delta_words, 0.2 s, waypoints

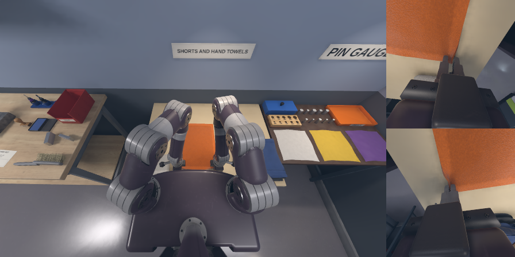R 150 864 234, 0 100 1, 0 -1 100, 3. L -92 863 234, 0 100 2, 1 2 -100, 14. Base. Head 0 58. Camera 1688, 0 85 53, 100 0 0

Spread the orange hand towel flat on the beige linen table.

R up 3 near 5 tipaway 0 open 27 L up 1 near 5 tipnear 1 open 15 B500500500
